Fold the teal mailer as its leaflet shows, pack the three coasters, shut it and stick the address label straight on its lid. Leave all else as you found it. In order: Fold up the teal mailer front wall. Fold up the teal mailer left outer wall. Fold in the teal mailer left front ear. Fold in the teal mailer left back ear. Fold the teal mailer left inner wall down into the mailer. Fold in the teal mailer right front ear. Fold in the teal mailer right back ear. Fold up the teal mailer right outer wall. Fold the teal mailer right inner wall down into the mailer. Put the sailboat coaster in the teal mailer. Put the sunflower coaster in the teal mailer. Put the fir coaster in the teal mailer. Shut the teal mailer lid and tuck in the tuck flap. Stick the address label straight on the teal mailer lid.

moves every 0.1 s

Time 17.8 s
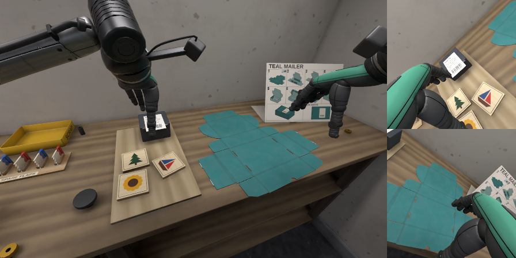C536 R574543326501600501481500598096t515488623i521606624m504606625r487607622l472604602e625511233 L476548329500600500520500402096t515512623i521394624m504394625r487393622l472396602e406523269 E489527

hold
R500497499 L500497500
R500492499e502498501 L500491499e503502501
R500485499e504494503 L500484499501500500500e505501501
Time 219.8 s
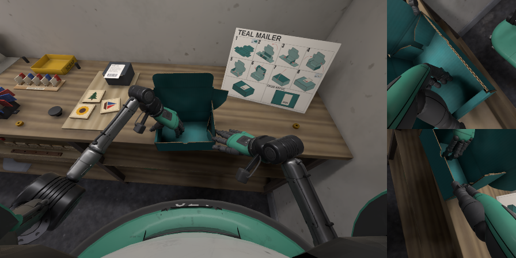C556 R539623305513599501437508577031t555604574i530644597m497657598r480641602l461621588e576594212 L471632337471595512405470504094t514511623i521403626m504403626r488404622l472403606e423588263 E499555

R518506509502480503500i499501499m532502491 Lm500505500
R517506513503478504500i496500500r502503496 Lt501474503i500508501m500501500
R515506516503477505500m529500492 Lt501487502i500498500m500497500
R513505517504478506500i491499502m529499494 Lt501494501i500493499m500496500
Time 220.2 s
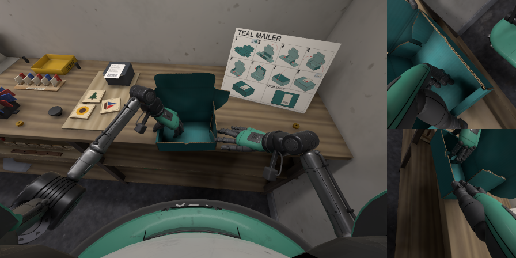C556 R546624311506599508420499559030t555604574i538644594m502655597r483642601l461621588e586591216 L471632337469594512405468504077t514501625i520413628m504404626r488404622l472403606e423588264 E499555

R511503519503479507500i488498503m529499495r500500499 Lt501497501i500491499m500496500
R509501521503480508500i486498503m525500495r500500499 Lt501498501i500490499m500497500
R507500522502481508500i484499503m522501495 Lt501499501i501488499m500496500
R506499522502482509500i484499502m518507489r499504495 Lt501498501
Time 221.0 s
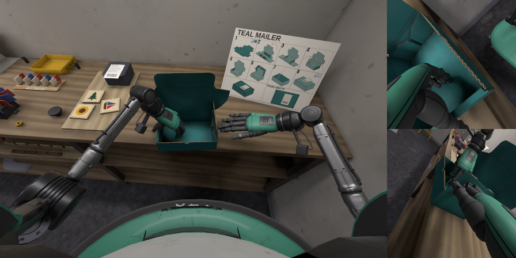C556 R549622325477597513405475520028t555604574i529640600m523654598r483641602l461621588e593590236 L471632337470595512405469505086t514506625i520408627m504401625r488404622l472403606e423588264 E499555

R476494504502497501500i498502497m497502499 Lt501491502i500497500
R470497501501500496500i498503497m495505496 Lt501493501i500495499m500499500
R466500498499502491500i498505495m493508494 Lt501493502i501493499m500498500
R465503495497505486500i498505496m493509492e492504503 Lt501491503
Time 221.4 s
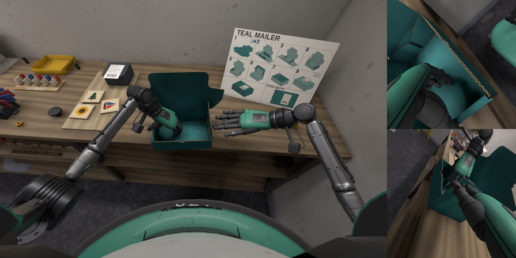C556 R542618326479597516405476521025t555604574i530642598m519646609r483642602l461621588e591591238 L468632338470595512405470504096t514521619i520413628m504402626r488404622l472403606e422588264 E499555

R500501502500500500500i497502498m492509491 L499501502500500500500t501486504i501488498m500497500
R500501503500499501500i497500499m491513485
Ri498500500m493512486
Rm498507490
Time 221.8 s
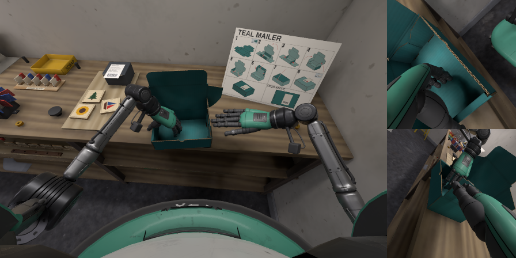C556 R542618326477596516406474522030t555604574i527644597m509654602r483642602l461621587e592591236 L468632337471595512405471504096t516514622i520402626m504400626r488404622l472403606e422587263 E499555

Rm498507491 Lt499490503
Rm497504494 Lt499491503i501498500m500499500
R495502502497504497500m496504495 L503506498
R494503507494511496500m496504494 L503508499t500490503
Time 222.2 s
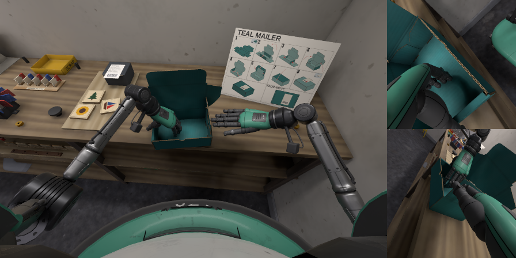C556 R542618327479597515407476526030t555604574i527644597m505654602r483642602l460621587e592591236 L468632338471595512404471504096t515517621i520402626m504399626r488404622l472403606e422588263 E499555

R492504513493514496500m497504494 L502511498t500486504i501499500
R489504518493514497500i500501499m499504494 L501513498t500482505i501502501m500502500
R488504525494512498500i501501499m500503495 L500514498
R487504531496510499500i502503495m501500499 Li501501500m500501500
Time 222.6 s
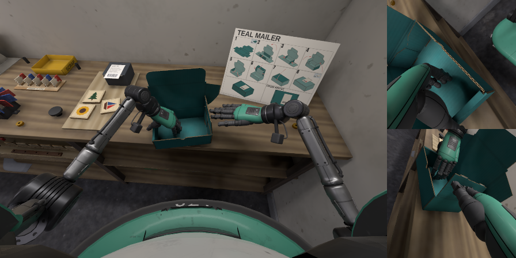C556 R540619335483598511413480545029t555604574i525640601m503656599r483642602l460622587e588592241 L468632338472595513404471503096t514516621i519402626m504401625r488404622l472403606e421588264 E499555

R488504530498507499500i503503496m501499501e485504524 Lt501484504
R490504524i503505493m501499501e488502520 Lt501485504
R490503515i504505494m501500499l500501499 Lt501486504i501500500
R490502509499499498500m501500499l500500499 Lt500488504m500499500
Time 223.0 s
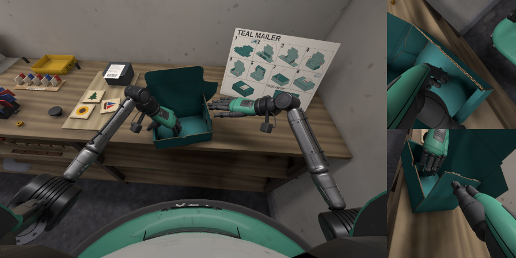C556 R537619343484598511416480550026t555604574i523640600m504651605r483642602l460622587e584593248 L468632338471595513404471503096t516516622i518402626m504400626r488404622l472403606e421588263 E499555

R488502505 Lt499489503i503499500
R485502502498498497500i506505495m500501499l500501498 Lt499488504
R482503499i507506494m500501498 L501514498498501501500t499483505i503500500
R480503497498496496500i511506493 Lt499481505i503501500m500501500
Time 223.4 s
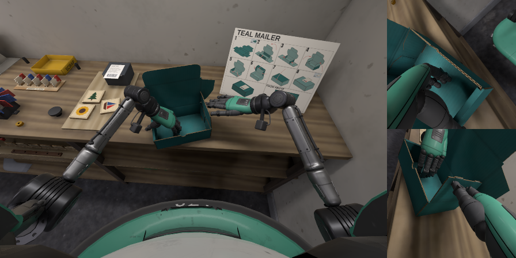C556 R534619344485598510416482551025t555604574i516639600m503650607r483642602l460623585e582593250 L467632338472595513404471503096t517520620i518403626m504400626r488404622l472403606e421588263 E499555

R481503497i515507492m501502497 Lt498479506
Ri518508491
Rt501499500i520509490
Ri521509490
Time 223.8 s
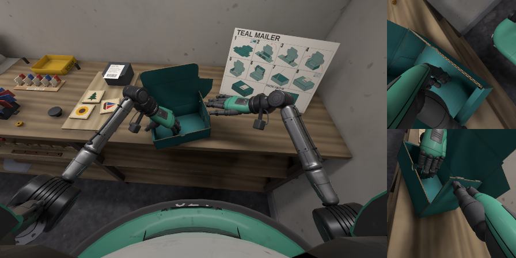C556 R533619344484598509417481552025t554605574i515640599m503649608r483642601l460623585e581593251 L467632338472595513404472502096t519519621i517403625m504400625r488404622l472403606e420588263 E499555

R486504496499495495500t502499501i523508489
R489504496i524508489 Lt496482505i503500501
R499502498499494496500i525507490 Lt496484505i504499501m500499500
R508499499500495496500t504498501i527506489 Lt496485505
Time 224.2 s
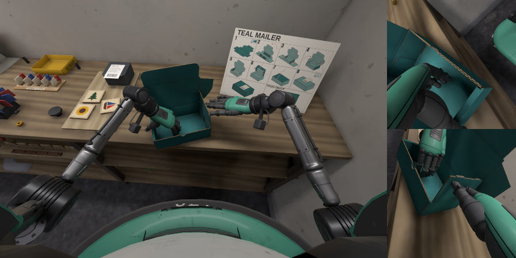C556 R535619343485599508417483553027t556604575i520643597m504649608r483642601l460623585e582593250 L468632338472595513404472503096t518520620i518403626m504400625r488404622l472403606e421588263 E499555

R509489499t502499500i526506489 Lt497485505i503498500
R503479498i522505489m500504495 Lt498480506i502500500
R494470498t499501499 Lt498478507i501501500m500501500
R484467498i515503491
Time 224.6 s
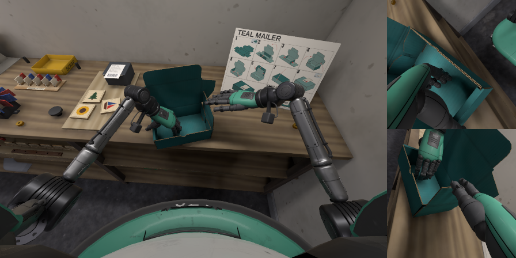C556 R536610343487599509415485551030t556604574i543648588m504649607r483642601l460623585e585591252 L468632338472595513404471503096t516520620i519401626m504400625r488404622l472403606e421588264 E499555

R471473501i497499502e489499516
R461483504t499500500i486497508m500504495
R456493508t500500501i484497508
R460498510i489497506
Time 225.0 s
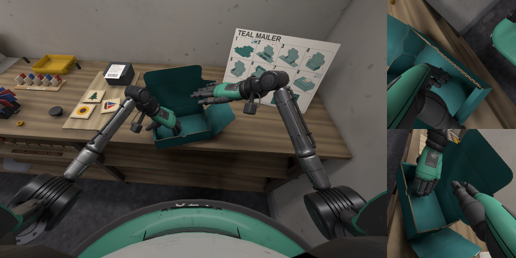C556 R521604344488599508414486550029t556604574i530645595m504650606r483642601l460623585e580591259 L468632338471595513404471503096t516520620i519401626m504401625r488404622l472403606e422588264 E499555

R470501512
R481502513t501500500
R489503518t499500500
R493503523l500500501
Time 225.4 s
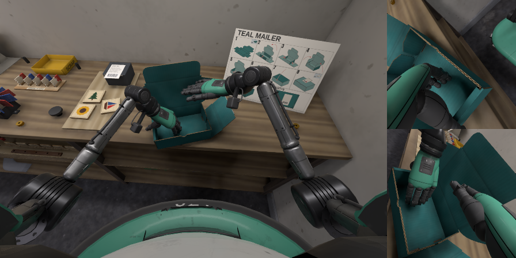C556 R513604349488599508414486550029t557603575i527644597m504650606r483642601l461623585e574591265 L468632338471595513404471503096t516520620i519401626m504401625r488404622l472403606e422588264 E499555

R498503529t500500499
R501504529t499501500
R503503520r498504495
R504501506r497504494
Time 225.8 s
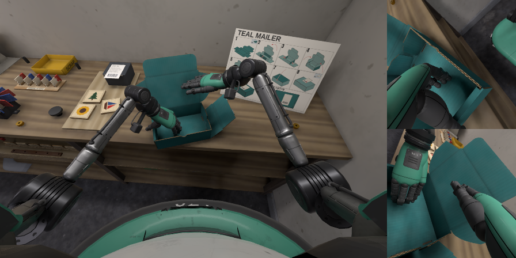C556 R513605357488599508414485549028t556604574i527644597m504650606r485642601l461623586e571588272 L468632338471595513404471503096t516520620i519401626m504401625r488404622l472403606e422588264 E499555

R512498490500499500500t501500500r496504494
R522496480499498500500r496503494
R533496480499498501500r497503494
R540499485499497501500t501500500r499501497e521503481
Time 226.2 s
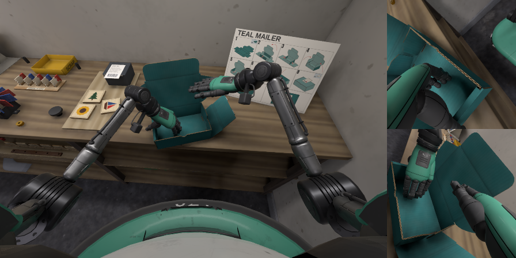C556 R522603350487599508413485547028t557604574i527644597m504650606r481644599l461623586e577589267 L468632338471595513404471503096t516520620i519401626m504401625r488404622l472403606e422588264 E499555

R548504490500496501500t499500500r501500499l499500499
R553507492500496502500
R557510494500496502500t497501500r501500499l500499500
R557513496500496502500t498501500r500504495l500499501
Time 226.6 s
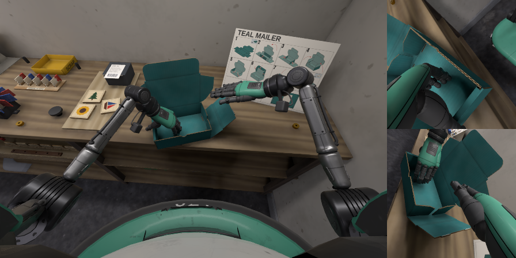C556 R543605346484598509411482541028t555604574i527644597m504650606r483640603l461620589e587588259 L468632338471595513404471503096t516520620i519401626m504401625r488404622l472403606e422588264 E499555

R556517499500497502500t498501500r500504495l500499501
R553522503500497502500t501500500l499503496
R550527507500497502500
R544528509500498501500
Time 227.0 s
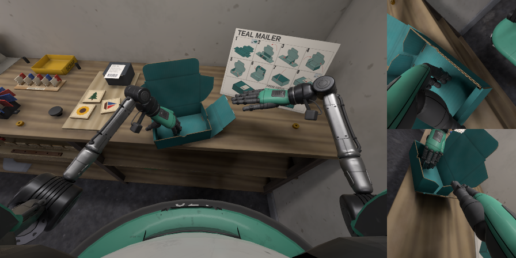C556 R564614346480598509410479537028t556604574i527644597m504650606r483642602l460620589e594586255 L468632338471595513404471503096t516520620i519401626m504401625r488404622l472403606e422588264 E499555

R528518508t501499500l500503496
R511507505
Rt499500500
Rt499500500
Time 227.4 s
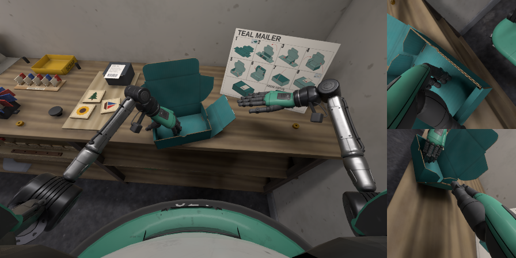C556 R569617347481598509410479537028t556604574i527644597m504650606r483642602l461620588e595585256 L468632338471595513404471503096t516519620i519401626m504401625r488404622l472403606e422588264 E499555

hold
hold
R502502502
R502503502
hold
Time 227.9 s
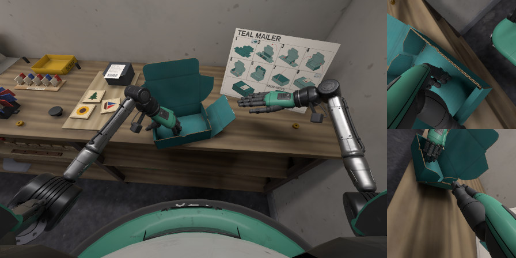C556 R569617347481598509410479537028t555604574i527644597m504650606r483642602l461621588e595585256 L468632338471595513404471503096t516519620i519401626m504401625r488404622l472403606e422588264 E499555

hold
hold
R500520497501498504500
R498537491502497508500
R494542488503497508500
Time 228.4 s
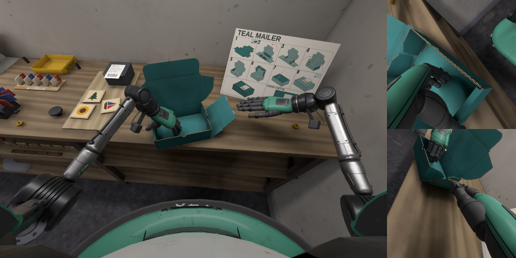C556 R568624345476596510410474535028t555604574i527644597m504650606r483642602l461621588e594587254 L468632338471595513404471503096t516519620i519401626m504401625r488404622l472403606e422588264 E499555

R488532490504497505500
R478520492504497502500e486511489
R471510495503497500500
R471494498502497499500
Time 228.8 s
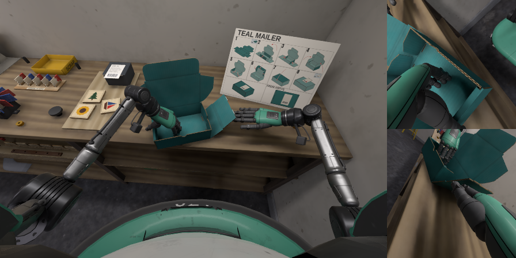C556 R560633341471595514410468529028t555604574i527644597m504650606r483642602l461621588e588591250 L468632338471595513404471503096t516519620i519401626m504401625r488404622l472403606e422588264 E499555

R475480499500496498500
R475475498499497498500i500497502
R474478497499497496500
R472483496499498495500i500500499l500499501
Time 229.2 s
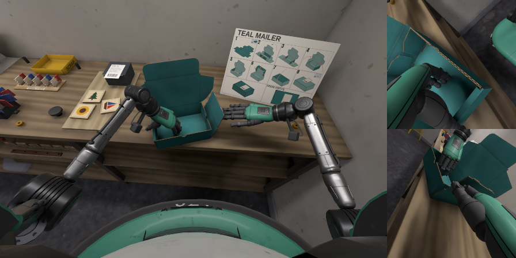C556 R549624339474596513407472525027t555604574i526640600m504650606r483642602l461621588e587591249 L468632338471595513404471503096t516519620i519401626m504401625r488404622l472403606e422588264 E499555

R473485497500498495500i501503497l499502497
R475489497501499495500i501504495
R477493496502500494500i501503496
R478497494500502492500
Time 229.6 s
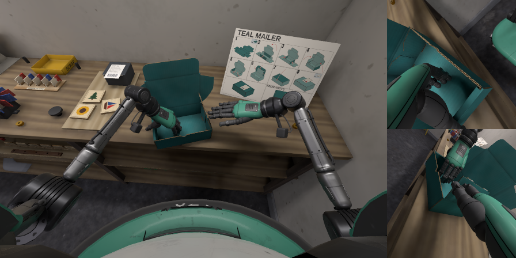C556 R539619337483597514405480524028t555604574i526643597m504650606r483642602l460620588e586592248 L468632338471595513404471503096t516519620i519401626m504401625r488404622l472403606e422588264 E499555

R478500492498504491500i501501499
R479504491496506489500
R481507490495507487500m501503497
R486508490495509486500m502503496e491504500
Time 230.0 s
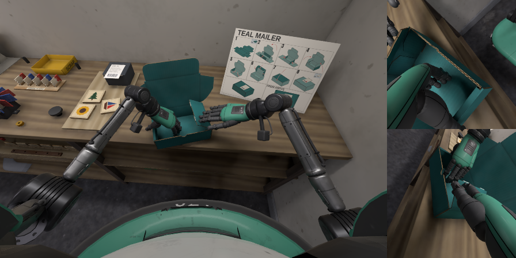C556 R531620333498599511405495532028t555604574i527644596m502650606r483642602l460621588e584593248 L468632338471595513404471503096t516519620i519401626m504401625r488404622l472403606e422588264 E499555

R490509490495511487500i500500501
R495509491495513489500m503502496
R498508492495514491500m503502497
R501506496497509495500m503501498
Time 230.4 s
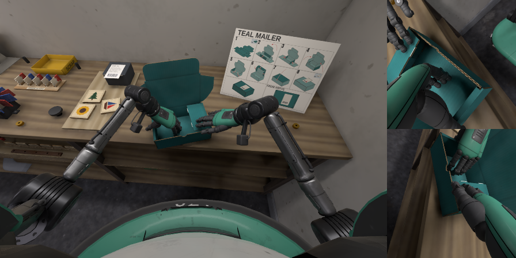C556 R529622328515599503413511549031t555604574i527644597m505656599r483642602l460621588e581594247 L468632338471595513404471503096t516519620i519401626m504401625r488404622l472403606e422588264 E499555

Rm501500499
R502502502499500499500i500500499m501498503r500503496
R502502502499500499500m500496505
R501502502i499499501m500495506r499503495
